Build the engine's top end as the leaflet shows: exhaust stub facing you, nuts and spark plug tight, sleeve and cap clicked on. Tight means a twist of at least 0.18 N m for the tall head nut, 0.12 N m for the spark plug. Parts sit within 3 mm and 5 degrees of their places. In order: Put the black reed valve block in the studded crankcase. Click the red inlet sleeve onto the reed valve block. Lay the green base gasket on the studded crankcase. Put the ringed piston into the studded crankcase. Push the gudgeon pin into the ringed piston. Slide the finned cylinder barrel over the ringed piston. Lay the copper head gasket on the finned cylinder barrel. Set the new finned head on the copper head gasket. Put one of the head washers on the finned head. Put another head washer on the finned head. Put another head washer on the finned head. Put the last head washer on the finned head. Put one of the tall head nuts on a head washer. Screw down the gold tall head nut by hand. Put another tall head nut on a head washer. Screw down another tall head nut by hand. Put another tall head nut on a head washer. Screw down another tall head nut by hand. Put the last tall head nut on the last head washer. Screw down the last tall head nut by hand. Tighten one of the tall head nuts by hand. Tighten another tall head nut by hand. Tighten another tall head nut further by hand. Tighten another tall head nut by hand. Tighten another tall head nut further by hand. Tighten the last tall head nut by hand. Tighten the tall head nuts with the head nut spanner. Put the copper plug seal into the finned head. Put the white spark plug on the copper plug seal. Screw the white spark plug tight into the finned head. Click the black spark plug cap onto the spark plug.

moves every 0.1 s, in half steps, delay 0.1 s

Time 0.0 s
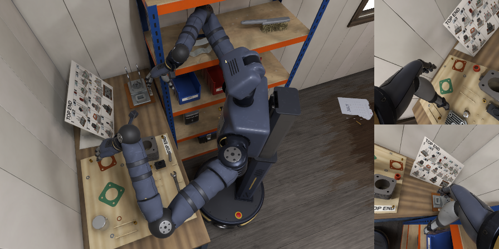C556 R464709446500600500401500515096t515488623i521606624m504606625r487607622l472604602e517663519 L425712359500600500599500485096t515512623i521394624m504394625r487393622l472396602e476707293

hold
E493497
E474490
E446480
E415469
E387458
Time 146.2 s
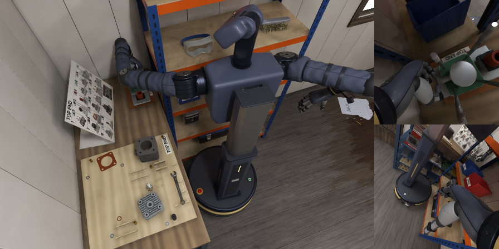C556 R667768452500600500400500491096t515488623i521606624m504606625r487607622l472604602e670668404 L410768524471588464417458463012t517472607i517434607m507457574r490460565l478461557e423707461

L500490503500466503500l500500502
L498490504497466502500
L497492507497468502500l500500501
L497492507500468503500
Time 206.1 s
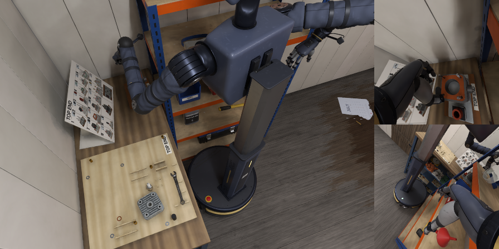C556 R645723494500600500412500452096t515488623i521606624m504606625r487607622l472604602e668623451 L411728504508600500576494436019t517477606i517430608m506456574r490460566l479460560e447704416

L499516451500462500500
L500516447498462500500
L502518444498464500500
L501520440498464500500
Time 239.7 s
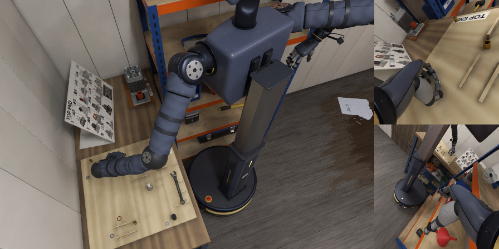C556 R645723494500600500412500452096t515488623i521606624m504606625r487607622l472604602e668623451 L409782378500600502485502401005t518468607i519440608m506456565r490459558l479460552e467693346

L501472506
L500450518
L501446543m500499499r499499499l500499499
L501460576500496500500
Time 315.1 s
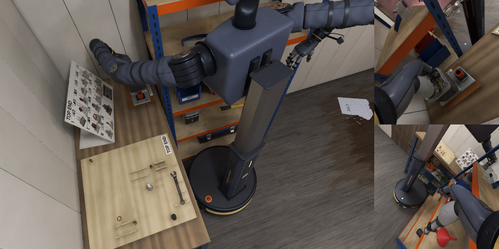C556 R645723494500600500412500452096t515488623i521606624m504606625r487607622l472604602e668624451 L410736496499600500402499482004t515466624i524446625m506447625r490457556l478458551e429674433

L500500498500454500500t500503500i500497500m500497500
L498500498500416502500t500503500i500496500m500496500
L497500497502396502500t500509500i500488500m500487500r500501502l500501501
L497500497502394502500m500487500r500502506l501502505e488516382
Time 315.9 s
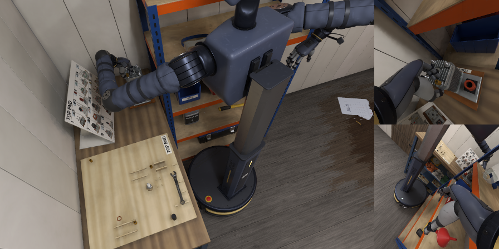C556 R645723493500600500412500452096t515488623i521606624m504606625r487607622l472604602e668624451 L410736496500600498469498405030t515476624i523431626m506431625r490459561l479460555e425679400

L500498502502410500500l500500502e544566478
L500500500502404500500r500500502e555578498
L498502498500398502500
L498500500500394502500r500499501l500499501
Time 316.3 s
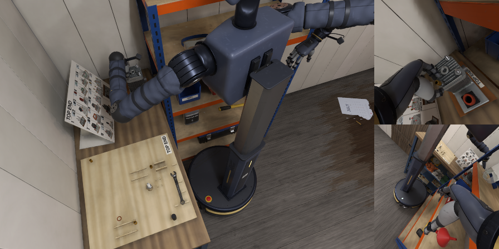C556 R645723494500600500412500452096t515488623i521606624m504606625r487607622l472604602e668623451 L411736496501600499536499407029t515476624i523431626m506431625r490461565l479462558e433691395

L498500502500392502500r500499501
L498500502498392502500
L500500500498392502500
L500498500498392502500
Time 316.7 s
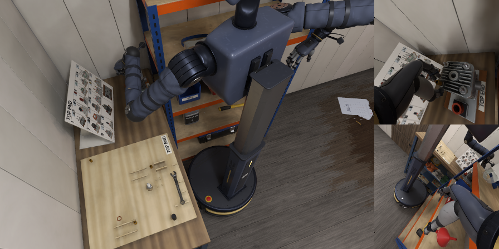C556 R645723494500600500412500452096t515488623i521606624m504606625r487607622l472604602e668623451 L410736496501600501592500460029t515476624i523431626m506431625r490460566l478461559e443702406

L502500500498402500500
L504500501498442500500
hold
L500500498
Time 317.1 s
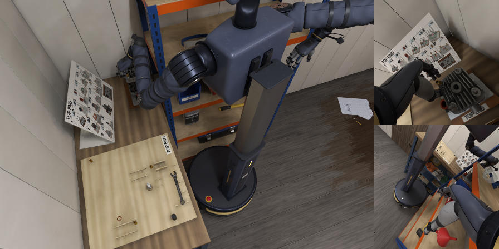C556 R645723494500600500412500452096t515488623i521606624m504606625r487607622l472604602e668623451 L410736496500600502597500524029t515476624i523431626m506431625r490460566l478461559e452706424

hold
hold
Li500501500
Lt500496500i500505500m501504500
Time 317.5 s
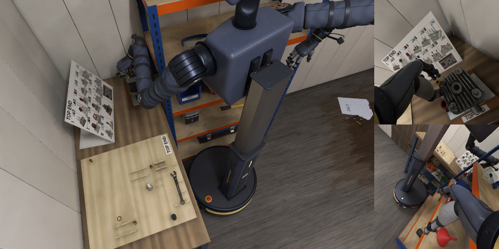C556 R645723493500600500412500452096t515488623i521606624m504606625r487607622l472604602e668623451 L410736496500600501597500525029t515476624i523431626m506431625r490460566l478461559e452706425

Li500505500
Lt500496500i500506500m500504500
L500500498500498500500t500496500i500506500m500505500
Li500506500
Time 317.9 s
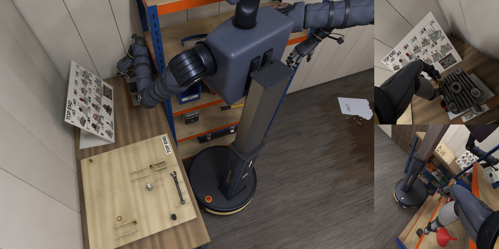C556 R645723494500600500412500452096t515488623i521606624m504606625r487607622l472604602e668623451 L410736496500600500597500525022t515472624i523436626m507435625r490460566l478461559e452706425

Lt500497500i500506500m500505500
Lt500497500i500501499m500505500
Lt500496500i500500499m500505500
Lt500496500
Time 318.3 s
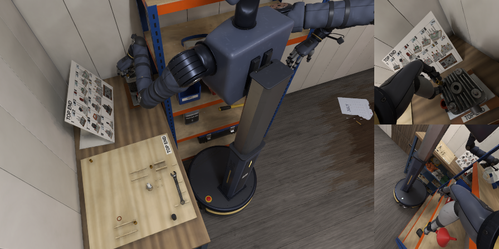C556 R645723494500600500412500452096t515488623i521606624m504606625r487607622l472604602e668623451 L410736496499600500597500526012t515468624i524441626m506441625r490460566l478461559e452706425

Lt500496500
Lt500498499i500502499
Lt500494498i499504499m499504498r500500498l501500499
Lt501489496i499506498m499506497r500500497l501500497
Lr500500497
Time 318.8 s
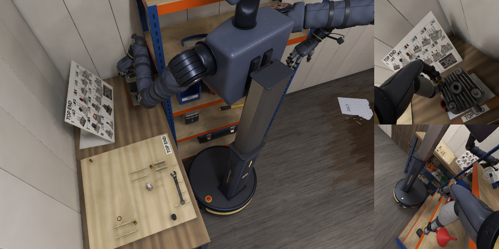C556 R645723494500600500412500452096t515488623i521606624m504606625r487607622l472604602e668623451 L410736496500600500597500525006t515464624i524441625m506445625r490460565l479461559e452706425

L498500500500528500500i499506498r500500497l501500497
L498500500500572500500m500503499r500500497e466494430
L498500500500600500500t501489497r500500497l500500498
L498500500500608500500t500488496i498506498m500504498r500500497l500500498
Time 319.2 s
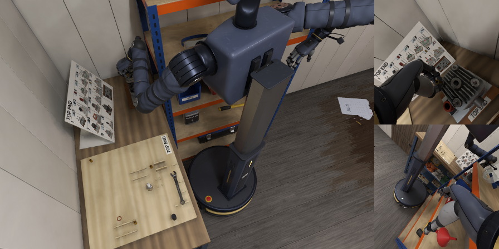C556 R646723494500600500412500452096t515488623i521606624m504606625r487607622l472604602e668623451 L410736496500600500600500491004t516463623i524443625m506446624r490460561l479461555e449705418

L498500500500608500500t500486495i498507498l500500498
L500500500500608500500m500504498r500499497l500499498e447450422
L500500502500606500500t499486495i499508497m500504498
L500500502502600500500l500499499
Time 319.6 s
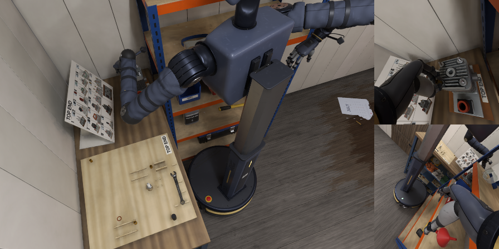C556 R645723494500600500412500452096t515488623i521606624m504606625r487607622l472604602e668623451 L410736496499600499563500422003t516463623i523442625m505447624r490459558l479460552e439698399

L500498502502594500500r499499499l500499499
L502500502502588500500e464452502
L502500502500586500500e463448519
L502498502500588500500r500499499l500499499
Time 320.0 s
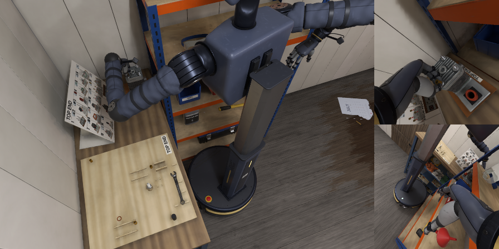C556 R645723494500600500412500452096t515488623i521606624m504606625r487607622l472604602e668623451 L410736496499600500499500400003t516463623i524443625m505447624r490458557l478459551e430687395

L502498502500588500500
L502500502500592500500
L504500501500602500500
L504500501500608500500
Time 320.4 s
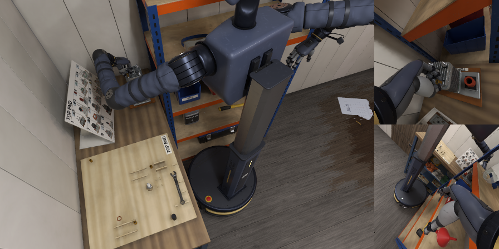C556 R645723494500600500412500452096t515488623i521606624m504606625r487607622l472604602e668623451 L410736496499600501436500423003t516463623i524443625m505446624r490458556l478458551e427682406

L504500501498608500500
L504498499498588500500
L506498499498546500500
hold
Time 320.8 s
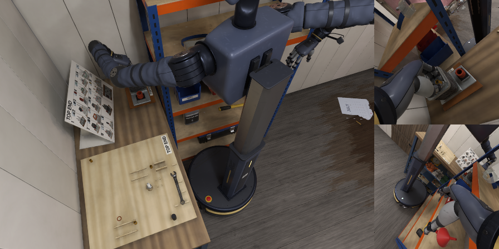C556 R645723494500600500412500452096t515488623i521606624m504606625r487607622l472604602e668623451 L410736496500600502402500481003t516463624i524443624m505447624r490458556l478458551e429676430

L503498497
hold
L502498498500500500500
hold
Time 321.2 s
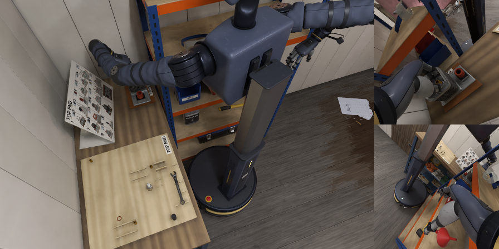C556 R645723494500600500412500452096t515488623i521606624m504606625r487607622l472604602e668623451 L410736496500600502401500483003t516463624i524444624m505447624r490458556l478458551e429675433

hold
hold
L502498500500500500500t499485495m501504499r500499500
hold
hold
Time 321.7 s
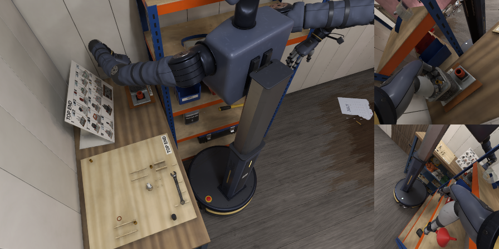C556 R645723494500600500412500452096t515488623i521606624m504606625r487607622l472604602e668623451 L410736496500600503401501483003t516463624i524443625m506447624r490457556l478458551e429675433

L502500498
Lt499488496i498506498m500503499
L503500497498498500500t500496499i499502500m500501500
L503502497496496501500t500501500i500499500m500499500
L503502497t500502500i500498500m500498500
L503502495498492502500t500503500i500496500m500496500
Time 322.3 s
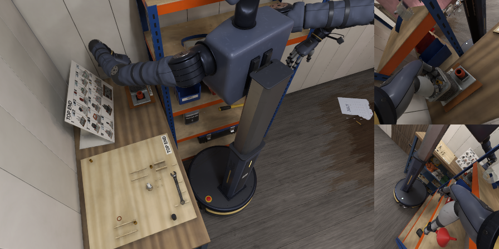C556 R645723494500600500412500452096t515488623i521606624m504606625r487607622l472604602e668623451 L410736496500600502402500482005t516465624i524443625m506446625r490457556l478458551e429675432

L501502496498454500500t500503500i500496500m500495500
L499502496500414498500t500509499i500491500m500485500r500502503l500502504
L497500497502396498500t500509499m500488500r500501503l500501503
L497498497502394498500t500505500r500502507l501502506e494524382
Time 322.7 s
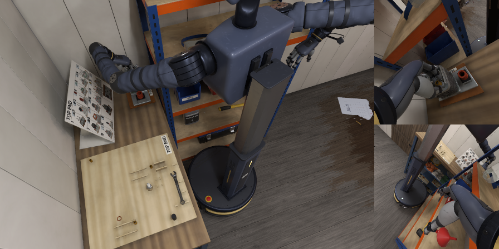C556 R646723494500600500412500452096t515488623i521606624m504606625r487607622l472604602e668623451 L410736496499600500413499451018t516470624i524437625m506439625r490458557l478459551e428680421

L500498500502396498500r500500504l501500503
L502498502502400498500r500500504l500500503
L505498503504402499500i500499500r500500502l500500502e524534435
L503498503504404499500r500500502e551568462
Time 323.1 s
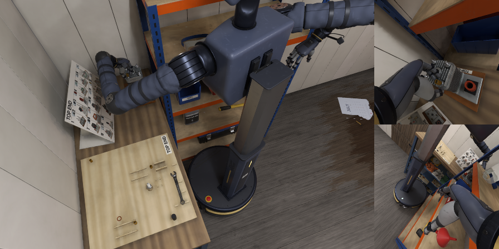C556 R645723494500600500412500452096t515488623i521606624m504606625r487607622l472604602e668624451 L410736496500600500471500404029t515476624i524432625m506431625r490459563l478460557e427683400

L500500500502402500500e565584489
L498500498500398500500r500501501l500500501
L498500500500396500500r500501501e558560528
L498500502500394500500r500501501
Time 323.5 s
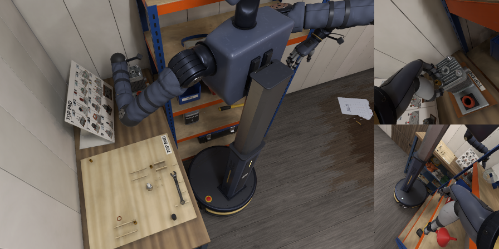C556 R645723494500600500412500452096t515488623i521606624m504606625r487607622l472604602e668624451 L411736496501600502543501410029t515475624i524431625m506431625r490459565l478460558e439698396

L500502500500392498500l501501501
L500500500500392498500
L500500500498392498500
L500500502498392498500
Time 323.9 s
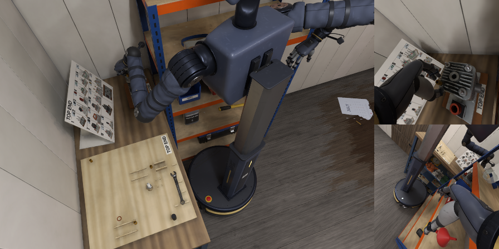C556 R645723494500600500412500452096t515488623i521606624m504606625r487607622l472604602e668623451 L410736496501600504595500467030t515475624i524431625m506431625r490460566l479461560e451708409

L502500502498416500500e530496586
L502500502496458501500
L500500498
hold
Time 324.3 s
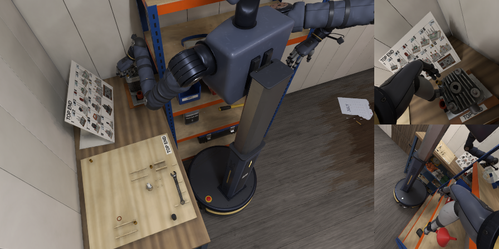C556 R646723494500600500412500452096t515488623i521606624m504606625r487607622l472604602e668623451 L410736496500600504597499524029t515475624i524431625m506431625r490460566l479461560e458709426

hold
hold
hold
hold
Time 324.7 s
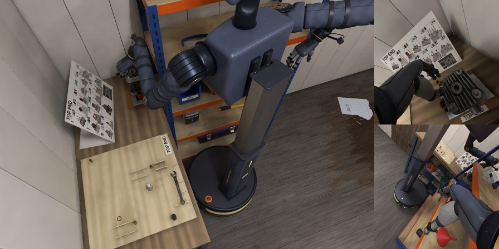C556 R645723494500600500412500452096t515488623i521606624m504606625r487607622l472604602e668623451 L410736496500600503597499525029t515475624i524431625m506431625r490460566l479461560e458709426

L500500502
hold
hold
hold
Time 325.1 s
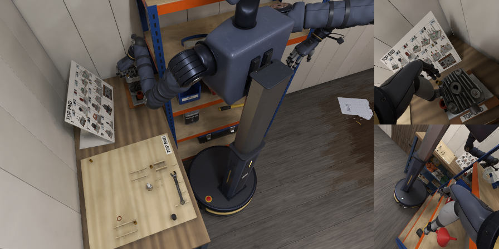C556 R645723494500600500412500452096t515488623i521606624m504606625r487607622l472604602e668623451 L410736496500600503597499525029t515475624i524431625m506431625r490460566l479461560e458709426

Lt500496500i500503500m500503500
Lt500495500i500504500m500504500
Lm500504500
Lt499496500i500504500m500504500
Lt499496500i500504500m500504500
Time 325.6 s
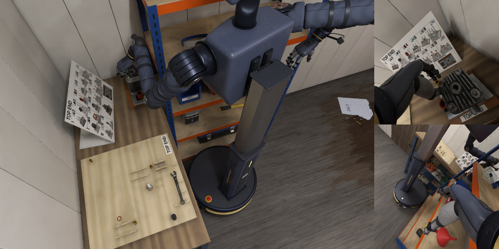C556 R645723494500600500412500452096t515488623i521606624m504606625r487607622l472604602e668623451 L410736496500600503597499525022t516471624i524435625m506434625r490460566l479461560e458709426

Lt500496500i500504500m500504500
Lt500496500i500504500m500504500
Lt500496500i500504500m500504500
Lt500496500i500504500m500504500
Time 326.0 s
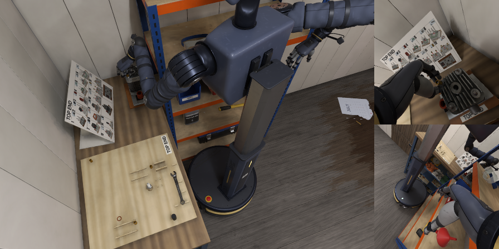C556 R645723494500600500412500452096t515488623i521606624m504606625r487607622l472604602e668623451 L410736496500600503597499525013t515467624i524439625m506439625r490460566l479461560e458709426

Lt500499499i499500500m500499500
Lt501493498i499502499m500502499r500500499l500500499
Lt501487495i499505498m500505497r500500497l500500497
L500500500500508500500l501500497
L500500498500544500500t501490497m500504499r500500497
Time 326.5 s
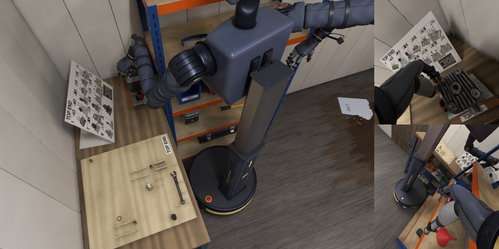C556 R645723494500600500412500452096t515488623i521606624m504606625r487607622l472604602e668623451 L410736496500600503597499525006t515464624i524442625m506442624r490460565l479461558e458709426

L498500498500584502500t501490497m500504499r500500497l501499497
L498500498500604502500t501488496i498505498m500505498
L498500500500608502500t501486495i498506498m500506497r500500497l500500498e445476402
L498500500500608502500t501486495r500500497l500500498
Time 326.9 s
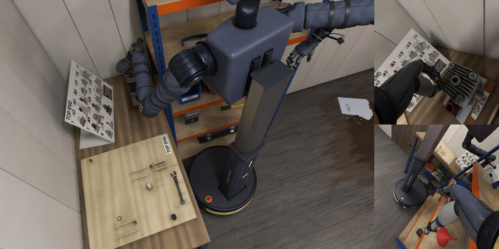C556 R646723494500600500412500452096t515488623i521606624m504606625r487607622l472604602e668623451 L411736496500600502596500474005t516463624i524443625m506443624r490460561l479460555e452709412

L500500502500608502500l500500498
L500500502502606502500t500486495r500499498l500499498
L500500502502604502500
L502500502502600502500
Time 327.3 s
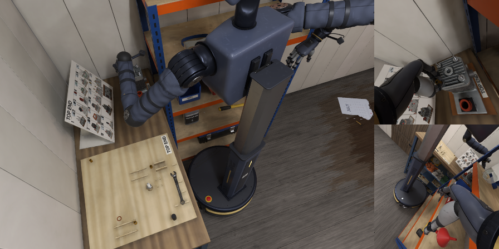C556 R645723494500600500412500452096t515488623i521606624m504606625r487607622l472604602e668623451 L410736496500600501548501412005t515463624i523443625m506443624r491460558l479460552e440699396

L503500503500596502500r499499499l500499499e450440513
L503500503500594502500e457444534
L502500502500596500500
L502500502500600500500r500498499
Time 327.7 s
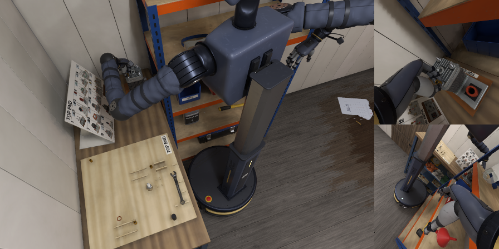C556 R645723493500600500412500452096t515488623i521606624m504606625r487607622l472604602e668623451 L410736496499600502477501403005t515463624i523443625m506443624r490459557l478459551e430687399

L503500503500604502500
L505500503500606502500
L504500501498608502500
L504498501498588502500
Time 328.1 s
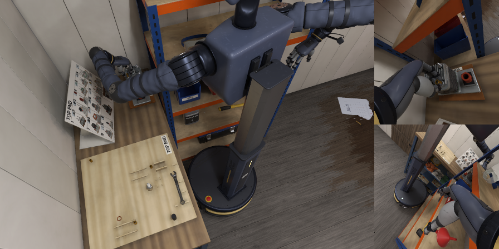C556 R645723494500600500412500452096t515488623i521606624m504606625r487607622l472604602e668623451 L410736496500600503416501446005t515463624i523443625m506443624r490457556l478459551e428682419

L506498501498546500500
hold
hold
hold
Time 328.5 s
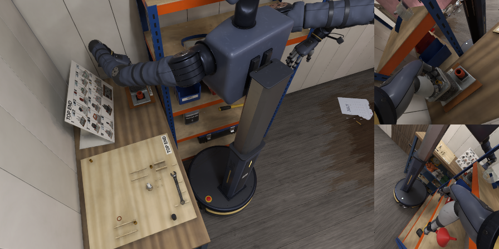C556 R645723494500600500412500452096t515488623i521606624m504606625r487607622l472604602e668623451 L410736496500600503401501483005t515463624i523443625m506444624r490457556l478459551e430676432

Le493494495
Le488484492
L504498499500500502500e487484495
Le488480494
